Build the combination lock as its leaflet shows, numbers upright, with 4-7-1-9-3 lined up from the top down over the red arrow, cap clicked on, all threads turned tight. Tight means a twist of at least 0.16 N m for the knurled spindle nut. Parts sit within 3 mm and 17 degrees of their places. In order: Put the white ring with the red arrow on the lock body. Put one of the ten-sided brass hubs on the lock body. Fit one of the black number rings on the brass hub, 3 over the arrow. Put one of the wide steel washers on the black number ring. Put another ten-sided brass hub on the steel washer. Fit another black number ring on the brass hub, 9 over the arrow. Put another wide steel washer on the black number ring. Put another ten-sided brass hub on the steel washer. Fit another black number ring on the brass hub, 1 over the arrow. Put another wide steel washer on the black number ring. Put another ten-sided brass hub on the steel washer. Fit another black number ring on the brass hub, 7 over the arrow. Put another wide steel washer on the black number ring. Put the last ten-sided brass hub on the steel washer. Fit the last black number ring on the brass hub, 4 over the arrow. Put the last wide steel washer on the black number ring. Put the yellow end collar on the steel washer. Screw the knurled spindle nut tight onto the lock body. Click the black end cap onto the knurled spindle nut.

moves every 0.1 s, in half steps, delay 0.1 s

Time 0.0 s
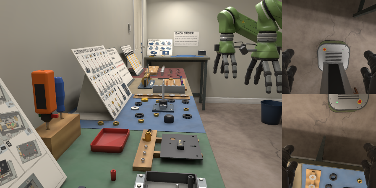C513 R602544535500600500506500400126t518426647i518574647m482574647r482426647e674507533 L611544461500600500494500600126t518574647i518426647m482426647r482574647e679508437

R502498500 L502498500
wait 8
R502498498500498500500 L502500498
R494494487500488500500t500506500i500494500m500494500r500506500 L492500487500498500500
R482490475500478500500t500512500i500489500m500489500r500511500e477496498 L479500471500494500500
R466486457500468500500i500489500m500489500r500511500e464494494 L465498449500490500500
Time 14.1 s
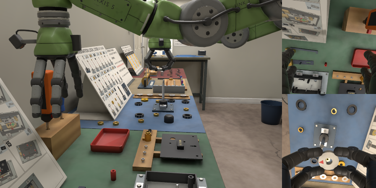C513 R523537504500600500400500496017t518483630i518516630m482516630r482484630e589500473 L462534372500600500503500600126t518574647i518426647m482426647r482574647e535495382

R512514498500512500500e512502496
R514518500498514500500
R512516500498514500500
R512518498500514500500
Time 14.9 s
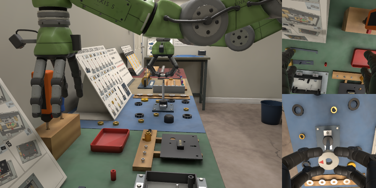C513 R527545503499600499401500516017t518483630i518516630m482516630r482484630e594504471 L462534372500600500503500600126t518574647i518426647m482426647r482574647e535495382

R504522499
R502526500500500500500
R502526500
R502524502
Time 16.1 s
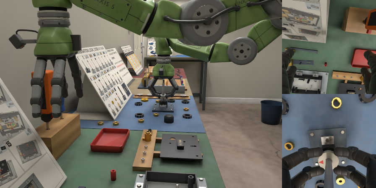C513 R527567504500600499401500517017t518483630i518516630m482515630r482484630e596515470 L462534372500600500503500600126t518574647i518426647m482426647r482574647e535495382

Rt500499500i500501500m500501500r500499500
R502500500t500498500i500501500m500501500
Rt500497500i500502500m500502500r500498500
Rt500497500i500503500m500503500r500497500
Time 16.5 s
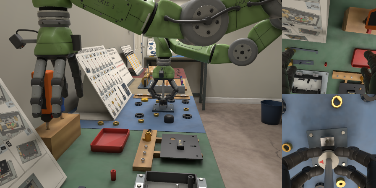C513 R527568504499600499401499517020t518481630i518517630m482516630r482482630e596516470 L462534372500600500503500600126t518574647i518426647m482426647r482574647e535495382

Ri500503500m500503500r500497500
hold
Ri500502500m500502500
R502492500t500498500i500503500m500503500r500498500
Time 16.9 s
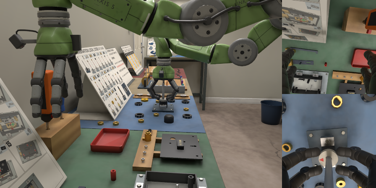C513 R527568503499600499401499517025t518479630i518520630m482519630r482480630e596516470 L462534372500600500503500600126t518574647i518426647m482426647r482574647e535495382

R502478500
R502460500t500499500
R502440500
R502430498
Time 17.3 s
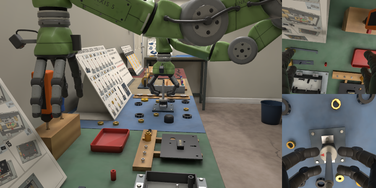C513 R527560503499600499401499517029t518477630i518522630m482522630r482478630e596513470 L462534372500600500503500600126t518574647i518426647m482426647r482574647e535495382

R501426496
R497448484500494498500e494468501
R491496461500484498500e503490491
R488536443500472498500e508510487
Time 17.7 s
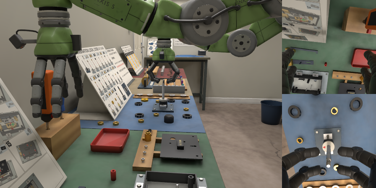C513 R526551499499600500401500512029t518477630i518523630m482522630r482478630e595508470 L462534372500600500503500600126t518574647i518426647m482426647r482574647e535495382

R488550437500460500500
R488550439500452502500
R488550441500446502500
R490550443500444500500
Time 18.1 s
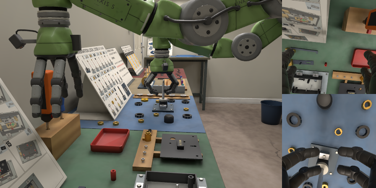C513 R523562486500600500403500477029t518477630i518523630m482522630r482478630e597512467 L462534372500600500503500600126t518574647i518426647m482426647r482574647e535495382

R491546445498448500500
R492538455498456500500
R495526468500466502500
R497516482500478502500
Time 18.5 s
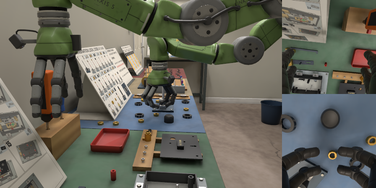C513 R521570476500600500416501446029t518477630i518523630m482522630r482478630e597514466 L462534372500600500503500600126t518574647i518426647m482426647r482574647e535495382

R501506492
hold
hold
hold
R502514502498502500500
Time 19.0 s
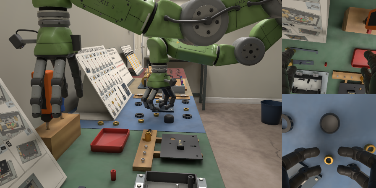C513 R521571475500600500418500443029t518477630i518523630m482522630r482478630e597515466 L462534372500600500503500600126t518574647i518426647m482426647r482574647e535495382

R501528504498504500500
R501530504
R502526502
R504520499
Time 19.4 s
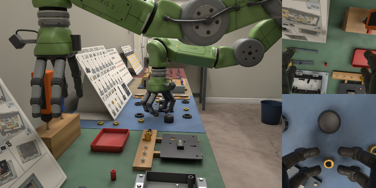C513 R521577476500600499417500444029t518477630i518523630m482522630r482478630e597517466 L462534372500600500503500600126t518574647i518426647m482426647r482574647e535495382

R504512499t500504500i500498500m500498500r500502500
R502504500t500506500i500495500m500496500r500505500
hold
Ri500496500m500496500r500505500
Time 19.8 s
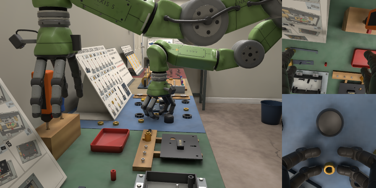C513 R521579476500600499417500445022t518482630i518520630m482520630r482481630e597517466 L462534372500600500503500600126t518574647i518426647m482426647r482574647e535495382

Rt500502500i500496500m500496500r500505500
Rt500502500i500496500m500496500r500502500
Rt500503500i500496500m500501500r500499500
Rt500503500i500496500m500501500
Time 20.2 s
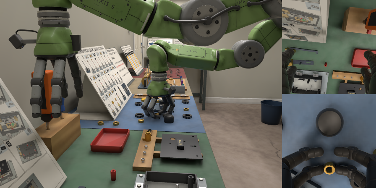C513 R521579476500600499417500445014t518485630i518515630m482517631r482483631e597517466 L462534372500600500503500600126t518574647i518426647m482426647r482574647e535495382

Rt500503500i500496500
Rt500503500i500496500
Rt500503500i500496500
Rt500503500i500496500
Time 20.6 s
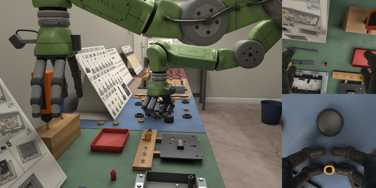C513 R521579476500600499417500445005t518489630i518510630m482518631r482482631e597517466 L462534372500600500503500600126t518574647i518426647m482426647r482574647e535495382

Rt500503500i500495500
Rt500503500i500495500
Rt500503500
Rt500503500
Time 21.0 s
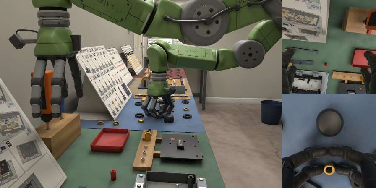C513 R521579476500600499417500445000t518493631i518506631m482518631r482482631e597517466 L462534372500600500503500600126t518574647i518426647m482426647r482574647e535495382

Rt500503500i500498500
Rt500501500i500499500
Rt500500498i500496497m500496498r500504498
Rt500501498i500495497m500495498r500505498
R502498500
R502490500
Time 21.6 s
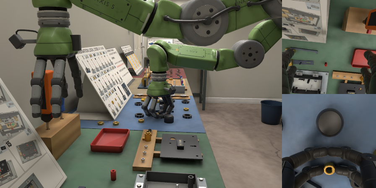C513 R521579476500600499417500445000t518492630i518505630m482517630r482483630e597517466 L462534372500600500503500600126t518574647i518426647m482426647r482574647e535495382

R502480500500498500500i500496498
R502466502500488500500
R503454506500474500500
R504448510500456500500
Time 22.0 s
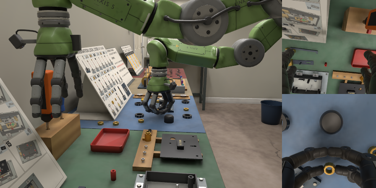C513 R521572476500600499423500437000t518492630i518505630m482517630r482483630e597515466 L462534372500600500503500600126t518574647i518426647m482426647r482574647e535495382

R504444513500444500500i500497499m500497499r500503499
R507444517500432500500
R507444519500426500500
R508446523500422500500
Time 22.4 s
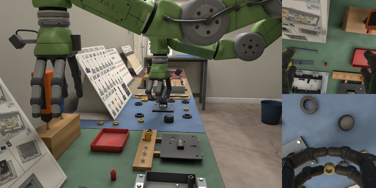C513 R522560480499600499461499408000t518492630i518505631m482517630r482483630e597509466 L462534372500600500503500600126t518574647i518426647m482426647r482574647e535495382

R508448525502420500500t500501499i500498498
R509450529502422500500
R509450531500422498500
R510452535500422498500e491474508
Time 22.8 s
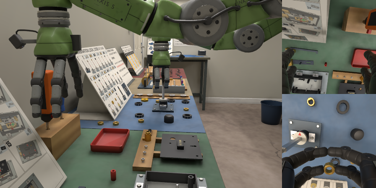C513 R523549486500600499519499402000t518492630i518505630m482517630r482483630e597501467 L462534372500600500503500600126t518574647i518426647m482426647r482574647e535495382

R510454537500420500500e491490508
R511458539500420500500e491492508
R513460542500422500500e489488510
R514464546502422500500e490490512
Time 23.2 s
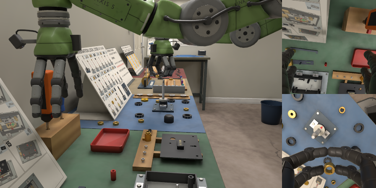C513 R525540494500600499570499429000t518492630i518505630m482517630r482483630e595499469 L462534372500600500503500600126t518574647i518426647m482426647r482574647e535495382

R514468548502422500500e488492512
R514476546500428500500e488490514
R513484544500440500500e490494514
R510490537502454500500e492498512
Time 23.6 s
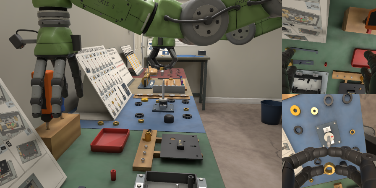C513 R527535505500600499596500473000t518492630i518505630m482517630r482483630e593497472 L462534372500600500503500600126t518574647i518426647m482426647r482574647e535495382

R508496525500468500500e495498507
R506498513500484500500e496496503
Re498498500
hold
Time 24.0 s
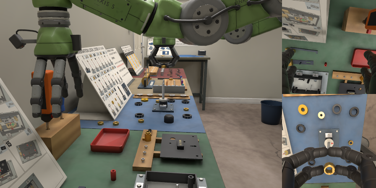C513 R528534508500600499599500488000t518492630i518505630m482517630r482483630e592497473 L462534373500600500503500600126t518574647i518426647m482426647r482574647e535495382

hold
hold
hold
R502514500502500500500
R500530500504500499500t500501499
